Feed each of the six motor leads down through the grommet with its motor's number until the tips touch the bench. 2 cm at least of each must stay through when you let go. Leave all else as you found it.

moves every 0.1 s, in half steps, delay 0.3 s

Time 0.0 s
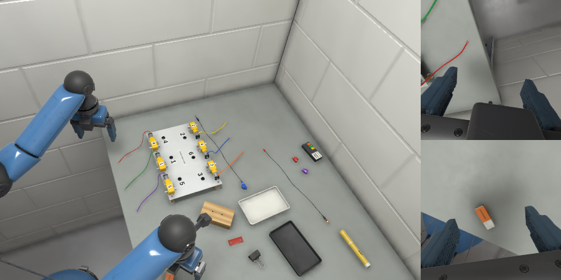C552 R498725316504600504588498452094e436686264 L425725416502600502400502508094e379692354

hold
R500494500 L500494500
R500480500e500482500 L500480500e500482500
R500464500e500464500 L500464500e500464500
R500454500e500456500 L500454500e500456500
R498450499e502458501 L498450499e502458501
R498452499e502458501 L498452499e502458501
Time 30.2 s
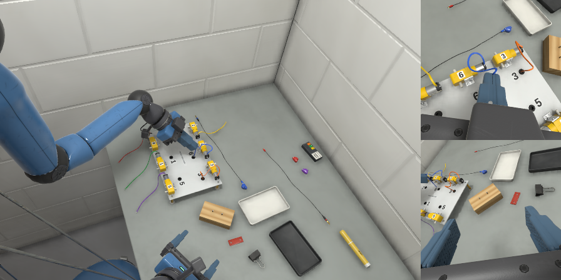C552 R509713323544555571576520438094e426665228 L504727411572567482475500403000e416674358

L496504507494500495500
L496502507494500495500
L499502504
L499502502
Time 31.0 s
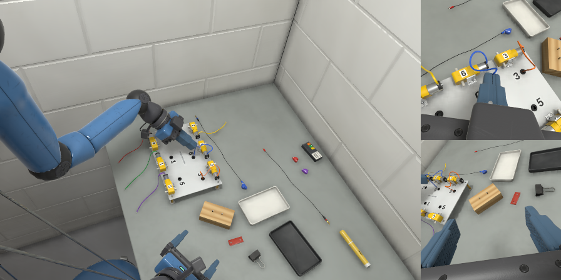C552 R509713323544555571576520438094e426665228 L503728413575563479475496403000e417674360

hold
hold
L497500500
L497502500
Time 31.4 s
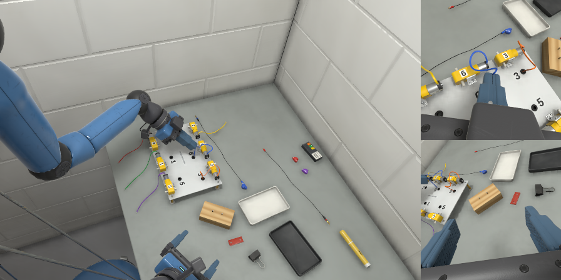C552 R509713323544555571576520438094e426665228 L503728413575563479475496403000e417674360

L500504500
L500506500
L500508500
hold
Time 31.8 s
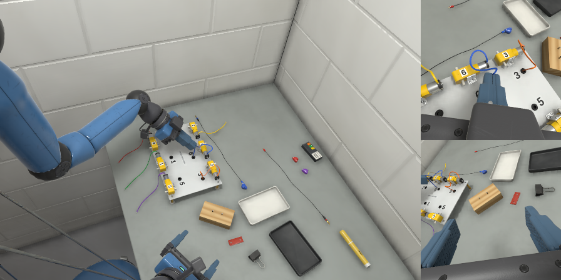C552 R509713323544555571576520438094e426665228 L503728413575563479475496403000e417674360

hold
hold
hold
hold
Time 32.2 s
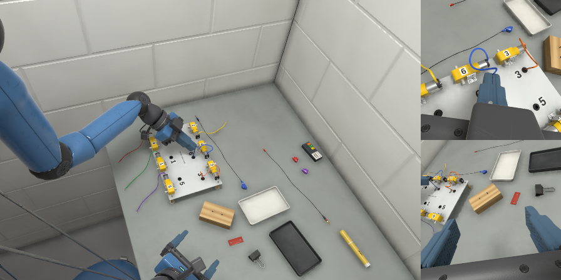C552 R509713323544555571576520438094e426665228 L503730413575563479475496403000e418674360

hold
hold
hold
hold
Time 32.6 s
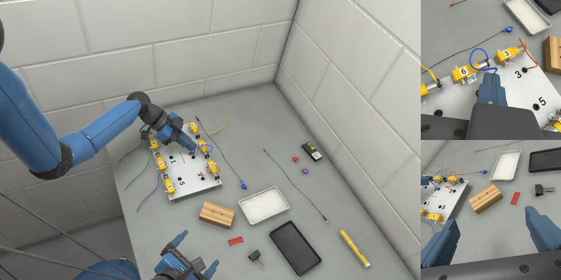C552 R509713323544555571576520438094e426665228 L503730413575563479475496403000e418674360

hold
L500502500
L500508500
L500514500500500497500
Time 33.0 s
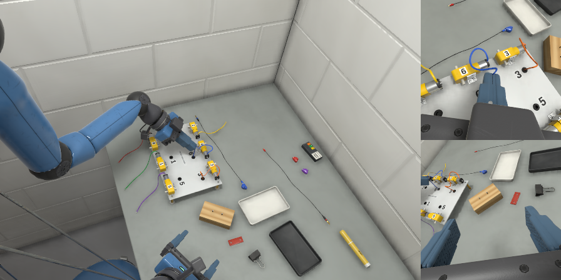C552 R509713323544555571576520438094e426665228 L503730413575563479475496403000e418674360

L497518500498500496500
L497516500
L499510502
hold
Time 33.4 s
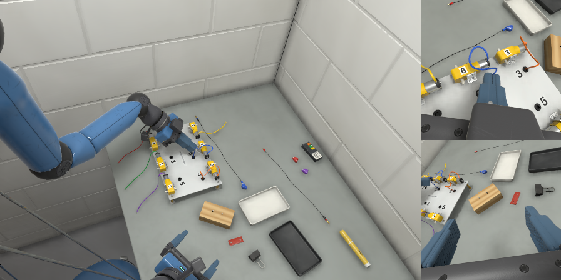C552 R509713323544555571576520438094e426665228 L503732413575562478475496403000e418674361

hold
hold
hold
hold
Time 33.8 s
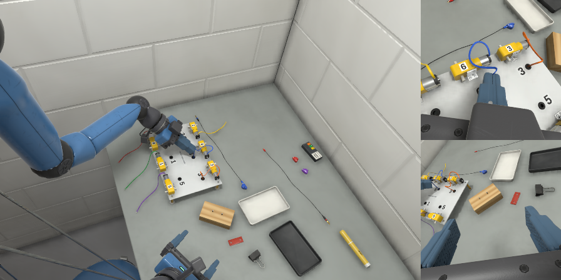C552 R509713323544555571576520438094e426665228 L503734413576561478475496403000e418674361

L498500499
hold
L498504499
L500510500
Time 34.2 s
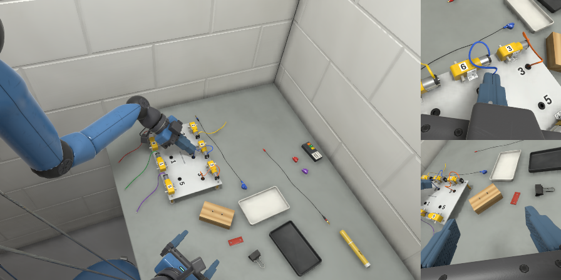C552 R509713323544555571576520438094e426665228 L503734413576561478475496403000e418674361

L499514502504500508500
L499518502509498515500
L498518499509498518500
L498514496507498516513
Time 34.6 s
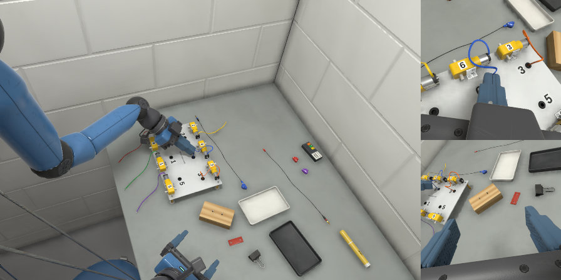C552 R509713323544555571576520438094e426665228 L502735413576561478475496403000e418674361

L497508497
L498502499503500503500
hold
L500500500
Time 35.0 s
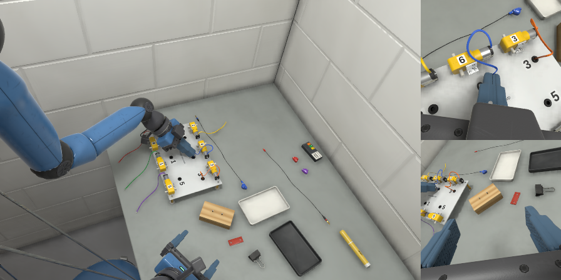C552 R509713323544555571576520438094e426665228 L502739413568572483477499403000e418674360

hold
hold
hold
hold
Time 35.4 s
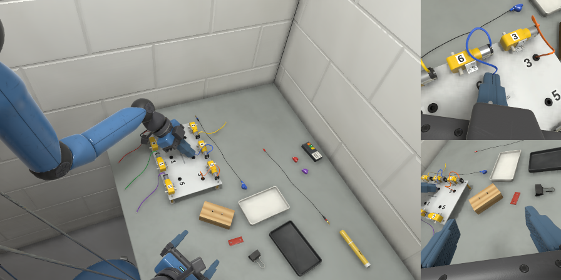C552 R509713323544555571576520438094e426665228 L502739413567572484477500403000e418674360

hold
hold
hold
hold
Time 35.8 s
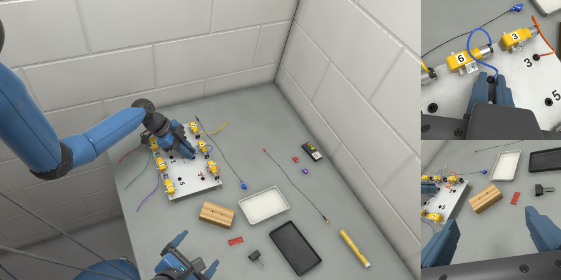C552 R509713323544555571576520438094e426665228 L502739413567572484477500403013e418674360

hold
L497498500500500500509
L493496502
L489490504502504501500
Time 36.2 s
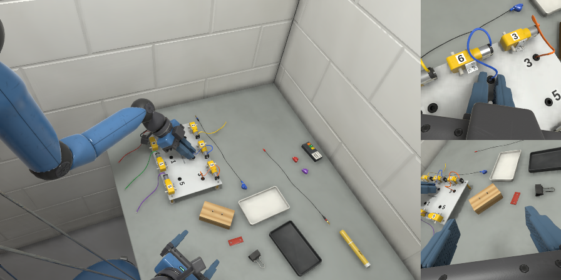C552 R509713323544555571576520438094e426665228 L502739413567572484477500403013e418674360

L483484504506508502500
L481476508513514503500
L480472509519520505500
L484466513523524506500
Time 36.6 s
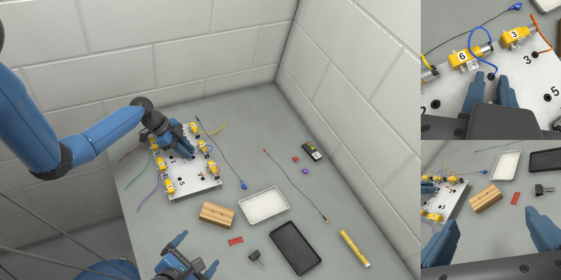C552 R509713323544555571576520438094e426665228 L500737414566573483474502404022e417674359

L487462513525526508500
L491460514526526509500
L494460516526526509500
L498460519524526509500
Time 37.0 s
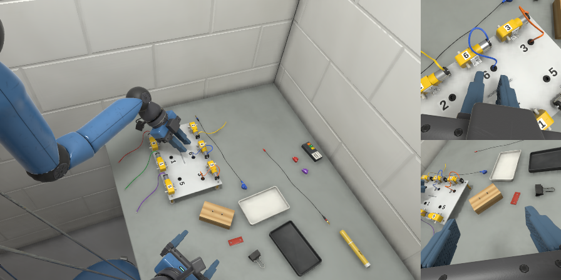C552 R509713323544555571576520438094e426665228 L496731416561578485460514410022e417674359

L502460520524528509500
L508462522525528508500
L512464523525526508500
L515466526525526508500
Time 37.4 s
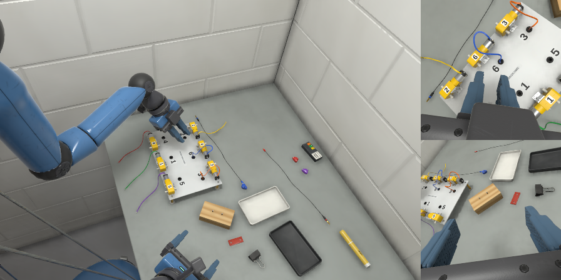C552 R509713323544555571576520438094e426665228 L495722420553584489441527424022e418674360

L518468525525526508500
L521474528525526508500
L524478530526526509500
L527484533526528509500
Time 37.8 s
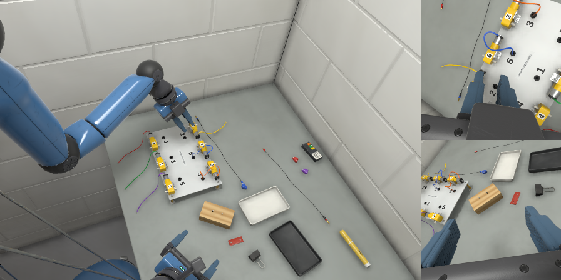C552 R509713323544555571576520438094e426665228 L498714425545589496424537446022e423673365

L529488534525526508500
L532494534525526508500
L533502535525526508500
L535508536525526508500
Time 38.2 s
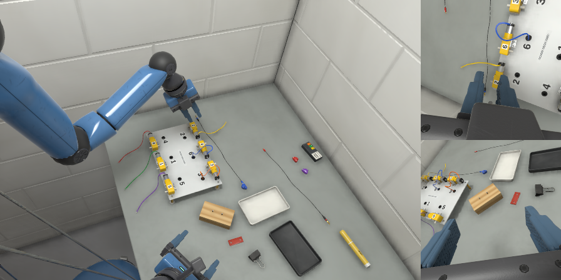C552 R509713323544555571576520438094e426665228 L504710432540591505413540471022e429672371

L535512536525526508500
L536520535525526508500
L537528533528526507500
L536536532528526507500
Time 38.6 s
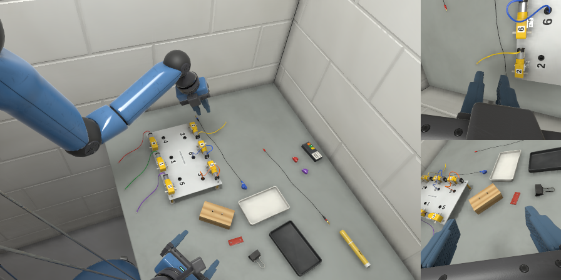C552 R509713323544555571576520438094e426665228 L512711440536592515407537497022e435670376

L533542530525528508500
L531550528525526508500
L528556526526526506500
L523560519526526506500
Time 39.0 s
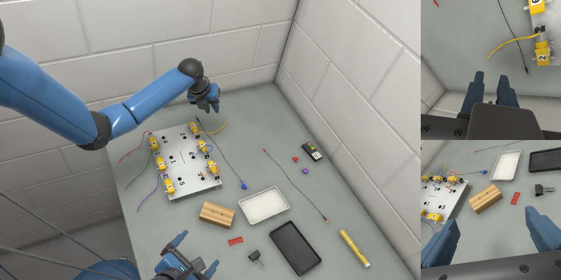C552 R509713323544555571576520438094e426665228 L519718447535590524407531520022e439668378

L517560514525526508500
L512556507525526508500
L510550503526526506500
L507542501525524505500
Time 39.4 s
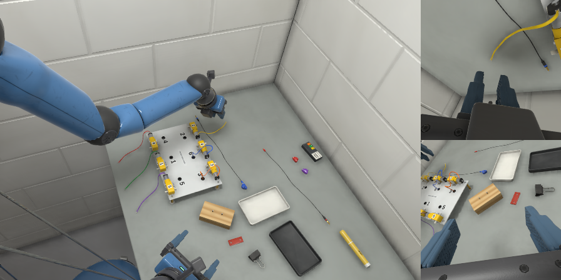C552 R509713323544555571576520438094e426665228 L525732452536587535413518546022e445665381

L503534500521522507500
L500524497516516506500
L500514497510510503500
hold
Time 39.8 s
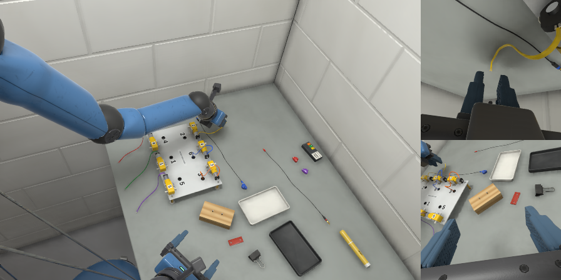C552 R509713323544555571576520438094e426665228 L527741453539582542421505562022e446665381

hold
hold
L500508500
L500514500497498500500
L501518498
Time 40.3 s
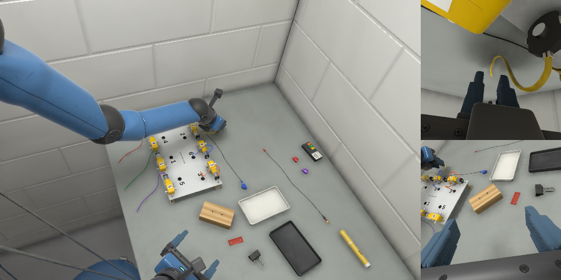C552 R509713323544555571576520438094e426665228 L527744452540580545426499567022e447665380

L501522498496500502500
L500520500
L499512502499498502500
L500506500
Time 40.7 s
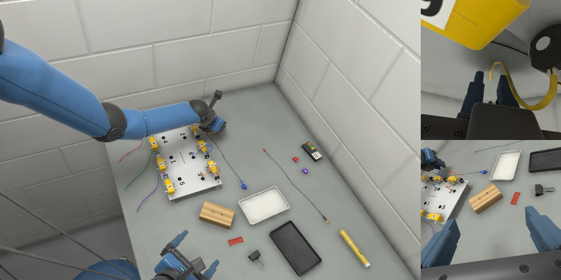C552 R509713323544555571576520438094e426665228 L527747452539581544425500566022e449663383

L501500498500500500500
L498500499
L498500499500500500478
L500500500
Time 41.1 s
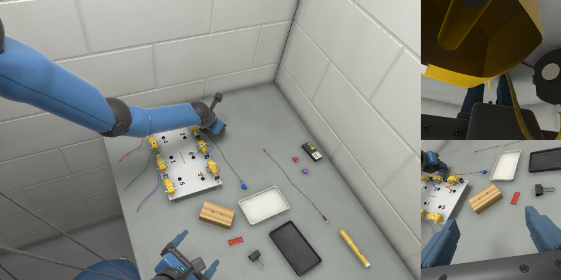C552 R509713323544555571576520438094e426665228 L527750453538582543425500566022e451661384

hold
hold
hold
L500500500
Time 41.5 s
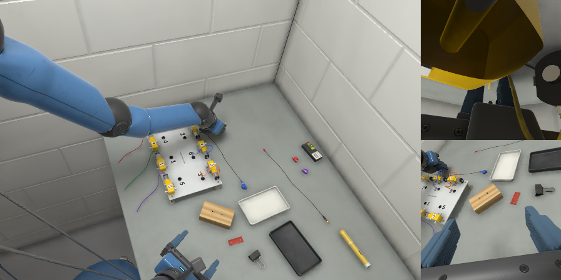C552 R509713323544555571576520438094e426665228 L527750452538582543425500566022e451661384

hold
hold
hold
L500496500
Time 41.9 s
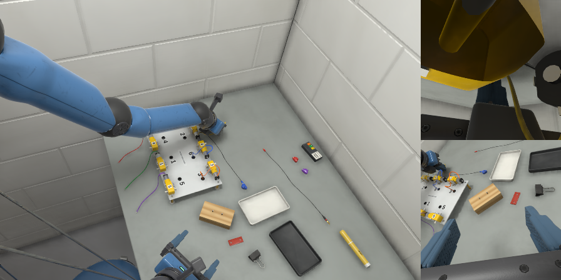C552 R509713323544555571576520438094e426665228 L527750452538582543425500566001e451661384

L498490499
L497480497499498502500
L496472499497496503500
L496464499495488503500
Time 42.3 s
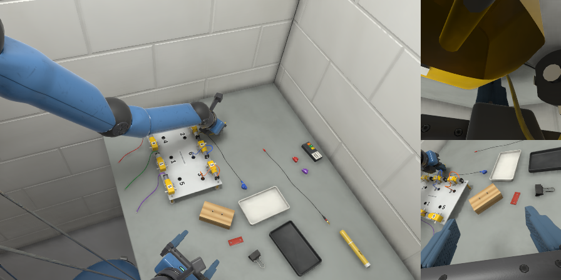C552 R509713323544555571576520438094e426665228 L527749452538582543425500566001e450662383

L494460498491480505500
L493458499488474508500
L490460500485470511500
L488460498481468510500
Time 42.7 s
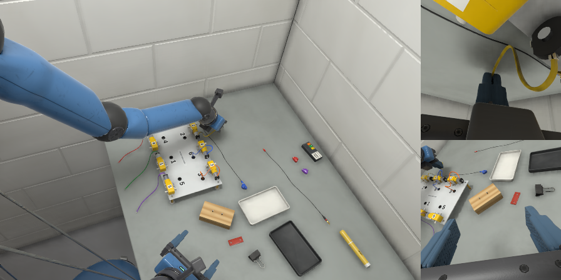C552 R509713323544555571576520438094e426665228 L526743452533584543420501561001e448664381

L487462497481468510500
L485466496481466508500
L484468494481466508500
L484470494479468506500
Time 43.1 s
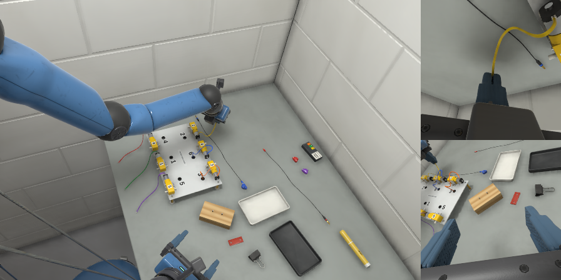C552 R509713323544555571576520438094e426665228 L524734451518591538409501541001e452661383

L482472493479468503500
L482474493480466502500
L481478492480466502500
L481480492479468501500
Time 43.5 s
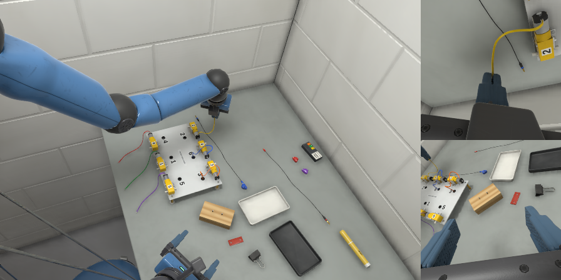C552 R509713323544555571576520438094e426665228 L521727450505596527401501517001e455658387

L479480491480468499500
L478482489480466499500
L479486488478466498500
L479488488479468493500
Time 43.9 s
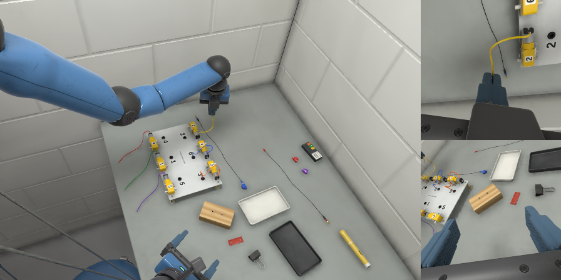C552 R509713323544555571576520438094e426665228 L516722448500599512400501491001e456656390

L479490488481468492500
L476492488481468495500
L477494487481468492500
L477496487482466490500
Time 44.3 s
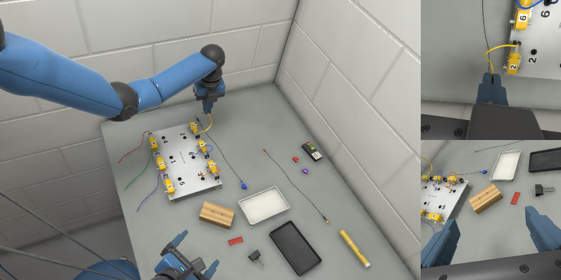C552 R509713323544555571576520438094e426665228 L512719446502600497406501467001e452657392

L477498487483466489500
L479500485483468489500
L479504485485468487500
L480506486486468486500
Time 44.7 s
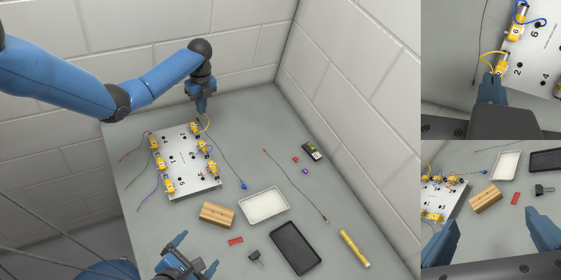C552 R509713323544555571576520438094e426665228 L507718443511598485417500444001e446660392

L479508485484468484500
L479508485487468484500
L480510486488466483500
L482514485488466483500
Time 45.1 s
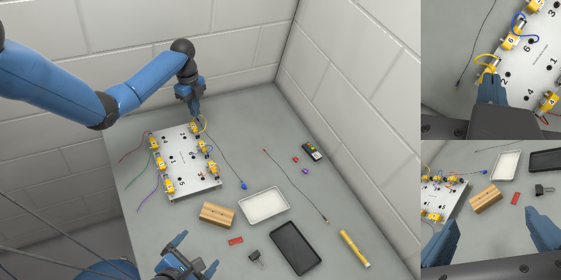C552 R509713323544555571576520438094e426665228 L502719440525594478434500425001e438665388

L483516486490468484500
L485516487491468482500
L486514489494468479500
L488514490494466479500
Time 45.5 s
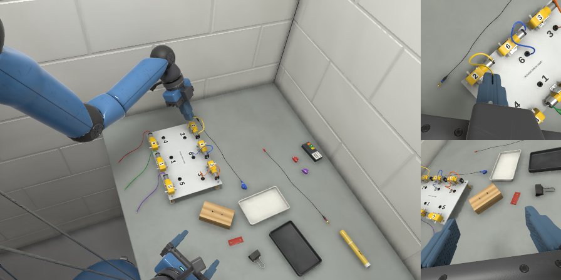C552 R509713323544555571576520438094e426665228 L498722437543588478455500411000e430669381

L490512490495468481500
L494510492497470482500
L495510493497474485500
L497506497499482489500
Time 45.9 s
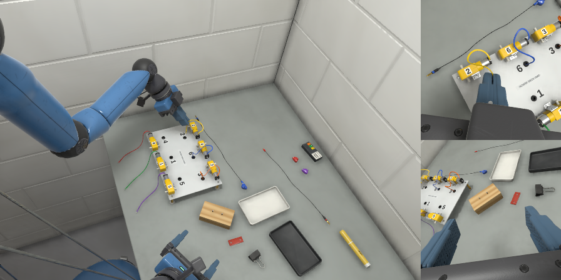C552 R509713323544555571576520438094e426665228 L495725435558580485476500403000e424672373

L498504499501490493500
hold
L500500500500498500500
hold
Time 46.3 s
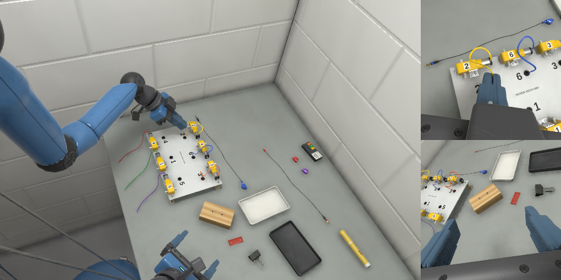C552 R509713323544555571576520438094e426665228 L494726433568573496494499400000e419674365

hold
hold
hold
L500500500506500502500
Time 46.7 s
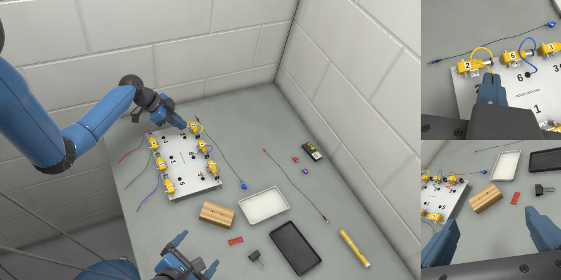C552 R509713323544555571576520438094e426665228 L494727433569572498497500400000e419674364

L499502502512500507500
L499504502514500511500
L497502503515500510500
L496502502514500509500
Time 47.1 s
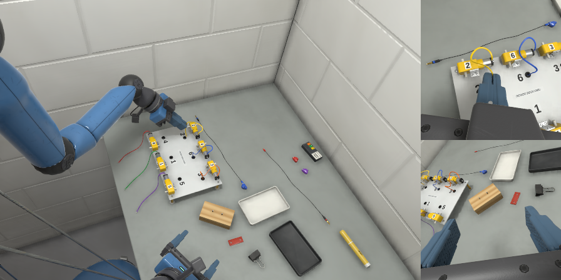C552 R509713323544555571576520438094e426665228 L494727433569573499497501400000e418674363

L497502500509500508500
L500502500505500504500
L500504500
hold
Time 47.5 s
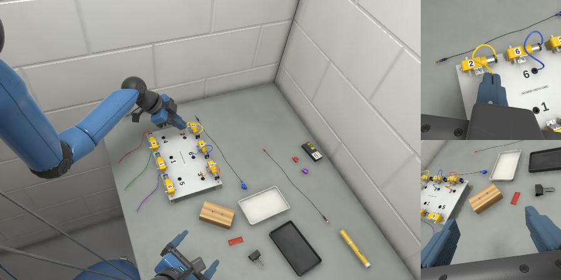C552 R509713323544555571576520438094e426665228 L493728434562578507496512401000e417674360

hold
L500500500
hold
hold
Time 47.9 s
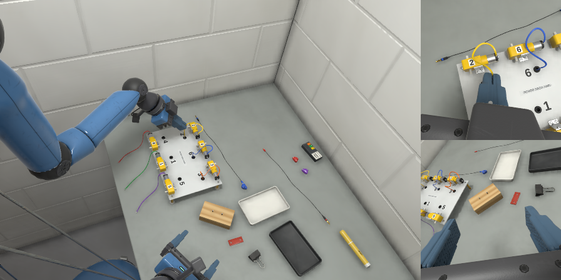C552 R509713323544555571576520438094e426665228 L493728434562578508496514401000e417674360

hold
L500500503
hold
hold
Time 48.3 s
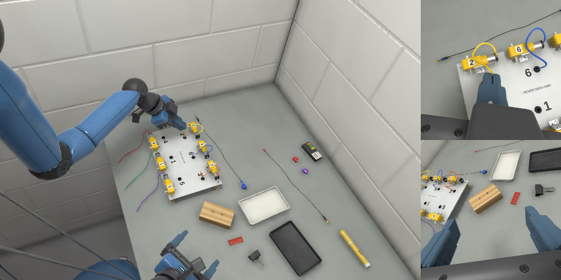C552 R509713323544555571576520438094e426665228 L493728434562578508496514401000e417674360

L500500500
L500502500
L500504500
L500506500
